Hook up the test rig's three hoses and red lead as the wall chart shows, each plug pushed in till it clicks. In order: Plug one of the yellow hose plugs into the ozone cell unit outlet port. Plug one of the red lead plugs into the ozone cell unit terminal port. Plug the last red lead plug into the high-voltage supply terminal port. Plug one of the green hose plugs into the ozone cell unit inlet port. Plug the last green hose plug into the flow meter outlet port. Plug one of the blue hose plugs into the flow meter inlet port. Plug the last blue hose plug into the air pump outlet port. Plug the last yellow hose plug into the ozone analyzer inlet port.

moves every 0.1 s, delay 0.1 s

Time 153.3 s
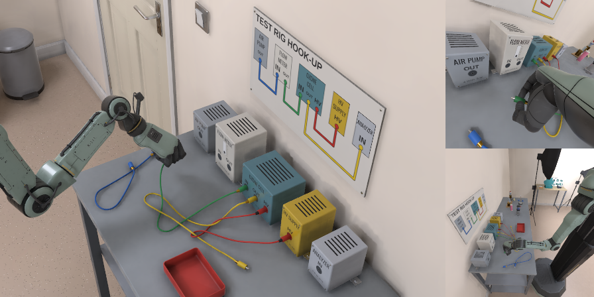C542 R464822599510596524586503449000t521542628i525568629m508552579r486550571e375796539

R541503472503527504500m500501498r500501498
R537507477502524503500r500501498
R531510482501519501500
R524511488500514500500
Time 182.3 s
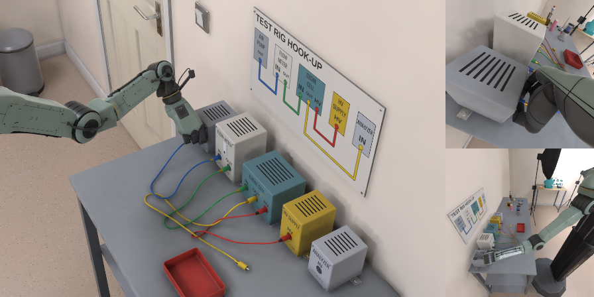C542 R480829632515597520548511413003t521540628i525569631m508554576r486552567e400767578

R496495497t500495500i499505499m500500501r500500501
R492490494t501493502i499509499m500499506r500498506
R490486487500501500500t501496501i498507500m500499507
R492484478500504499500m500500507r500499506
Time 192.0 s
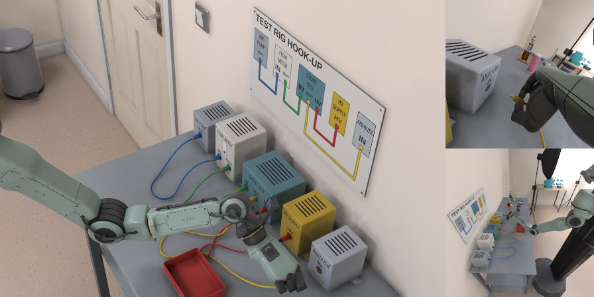C542 R547828484533594496548479415002t524540628i525568630m508554575r486552567e427802515

Re505515500
Re505515500
Re505515500
R500500500e505512500
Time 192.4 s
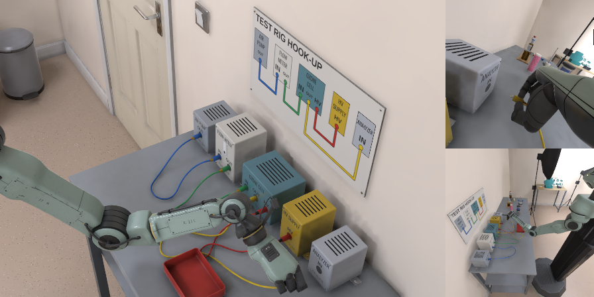C542 R547828484533594495548479415002t524540628i525568630m508554575r486552567e428807515

Re504509500
Re503506500
Re502505500
hold
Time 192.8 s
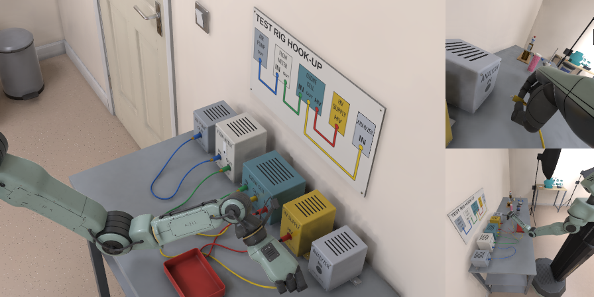C542 R547828484533594495548479415002t524540628i525568630m508554575r486552567e430812514

R500501500
hold
hold
hold
R505501504499499501500
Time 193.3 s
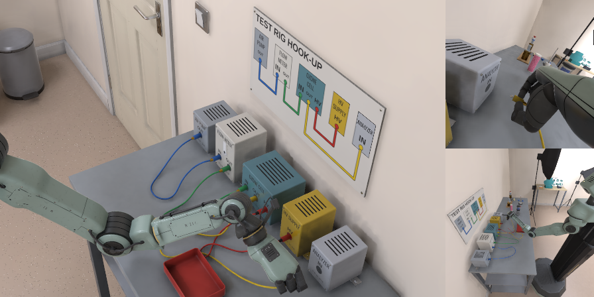C542 R547828484533594495548479415002t524540628i525568630m508554575r486552567e430812514

R511502507499498502500
R517502510499498502500
R519502511499498502500
R518501511499498501500t502511495i501491495
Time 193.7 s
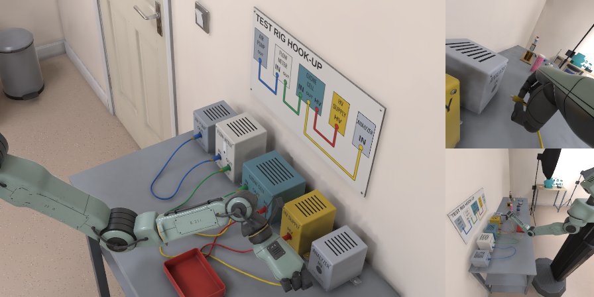C542 R552829487530595495550480416002t524540628i525568630m508554575r486552567e433808516

R515500509t502513493i501488493m500500501
R510500506500499500500t502515492i502486492
R506500504t502515493i502487493
R505500503t502510496i502491496m500500499r500501499
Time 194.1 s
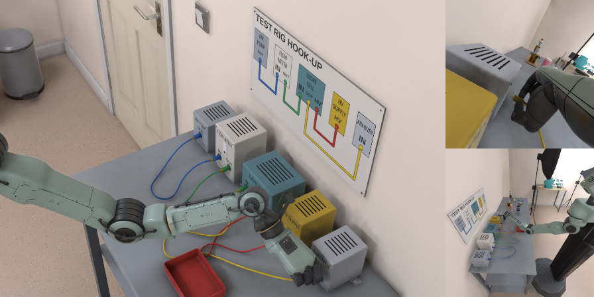C542 R558830491529596495552480417001t524541628i524568630m508554576r486552567e438802517

R505500503t502509496i502492496
R505500503r499500500
R505499504r500499501
R505499505t502512495i502489494m500500501
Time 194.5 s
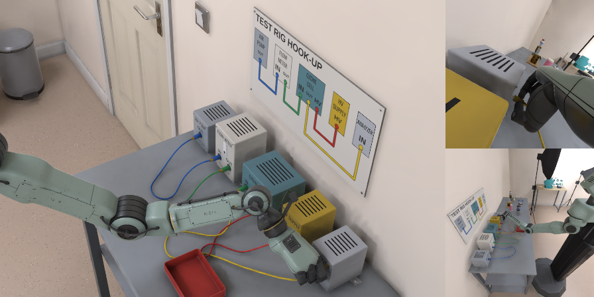C542 R561830492529596495552480417001t524541628i525568631m508554575r486552566e440799518

R505500506t502514494i502486493
R506501508t503516493i502484491
R506500509t503518491i502482489
R506500509t504520490i503480488
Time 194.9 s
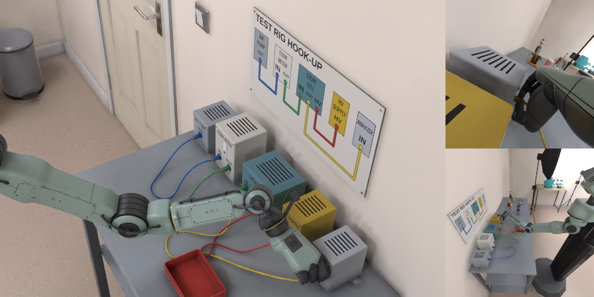C542 R562830492529596495552480417000t522542628i526568631m508554576r486551567e441797518

R507500511t505521488i503478485
R507500511
R507501511t504521488i504478486
R505501508
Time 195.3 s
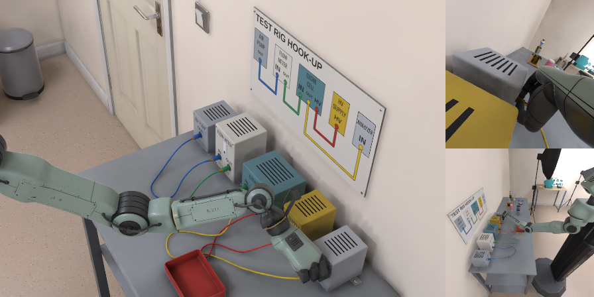C542 R563829493529596495552480417000t522542628i524568631m508554576r486551567e442796519

hold
R504501507
hold
R504501507
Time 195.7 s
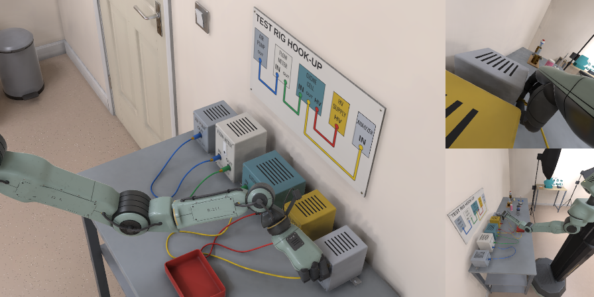C542 R563829493529595495552480417000t521543628i525568631m508554576r486551567e442796519

R502501503
R500501500
R499501499
R499501499
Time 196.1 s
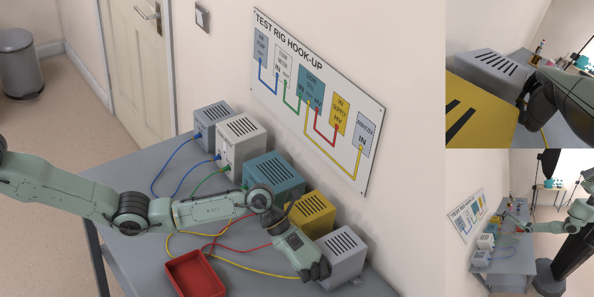C542 R562829493530595495552480417000t522542628i525568631m508554576r486551567e441797518

R499501498
hold
hold
R500501499t502516491i503483490
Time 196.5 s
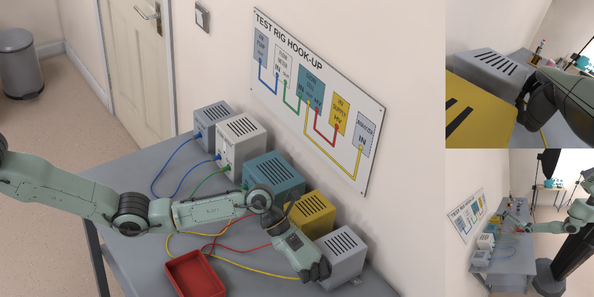C542 R562829493529595495553480417000t523542628i525568631m508554576r486551567e441797518

Rt501506497i501494497
R500501499t500499500i500500501
Ri500501500
R500501500
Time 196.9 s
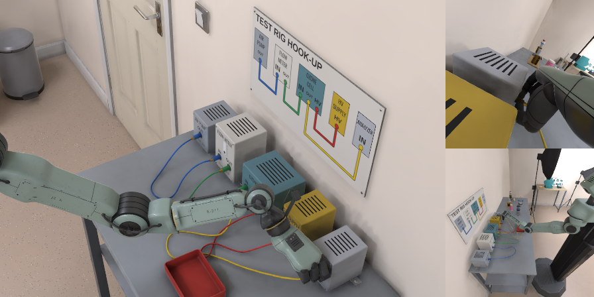C542 R562829493529595495553480417003t523540628i525569631m508554576r486551567e441797518

Rt500500499i500501499
R497497498t500498500i500503500
R493492496t500493502i499509500m500499504r500499504
R488486492500499500500t499492502m500498508r500499506
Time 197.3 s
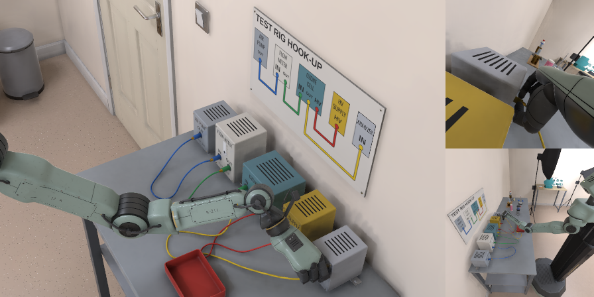C542 R561828492529596495553480417005t523539628i525571631m508554576r486551567e441798518

R482482489501498500500t499499500i499502500m500498509r500499507
R476481485503495501500t500499499i499501500m500499508r500499507
R471483482505491503500t500497499i499504500m500500506r500499506
R466482478506488504500t500492500i499508500r500498505
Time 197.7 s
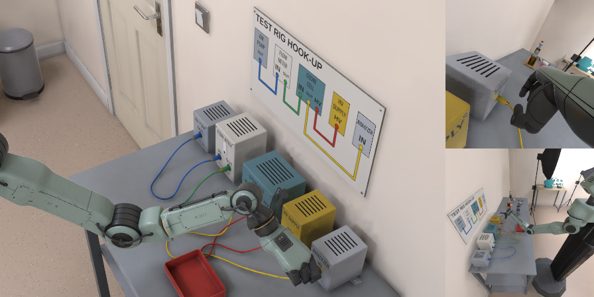C542 R551820486528596501559483421013t522533629i523578631m508552587r487549577e435806512

R462481475507487504500t500490500i499510499
R463482476507487505500i499508499m500500501
R468485479507488505500t500497500
R475487483506490504500
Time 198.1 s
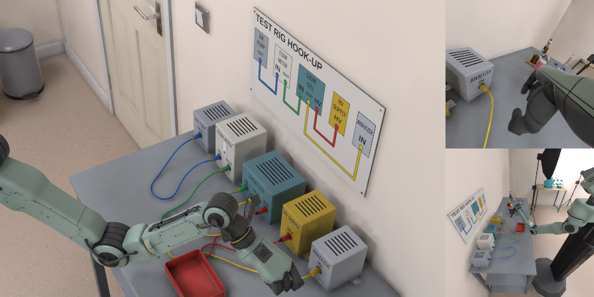C542 R536813478522597513572493431027t522524629i522587630m508552589r487548580e430810504

R480490487504492504500
R486493492502495503500
R492496495502497502500
hold
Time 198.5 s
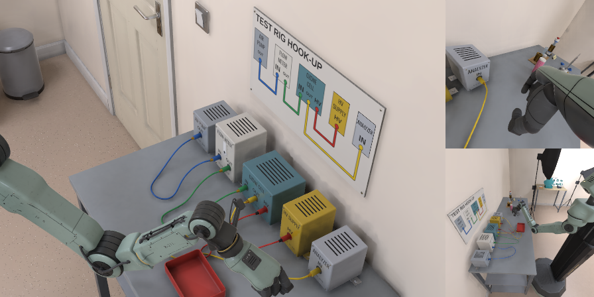C542 R528810473516597520579499439027t522524629i522589630m508552589r487548580e428810496

hold
hold
hold
R499499500
hold
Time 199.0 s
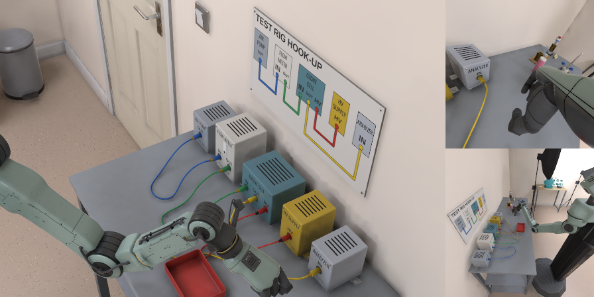C542 R528810473516597521579500439027t522524629i522589630m508552589r487548580e429810495

hold
hold
hold
R500500500
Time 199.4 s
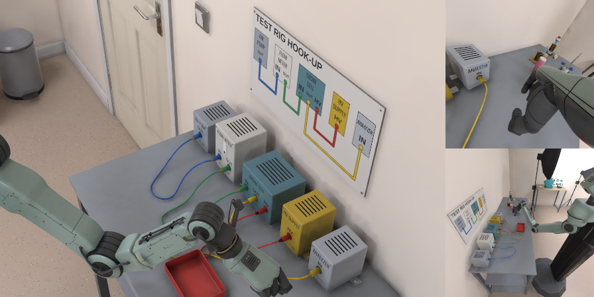C542 R528809473516597521579500439027t522524629i522589630m508552589r487548580e429810495

hold
hold
hold
hold
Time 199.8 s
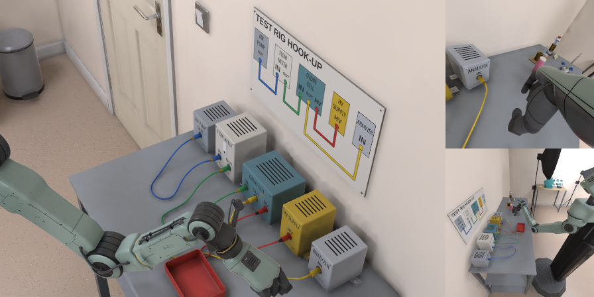C542 R528810473516597521579500439027t522524629i522589630m508552589r487548580e429810495

done
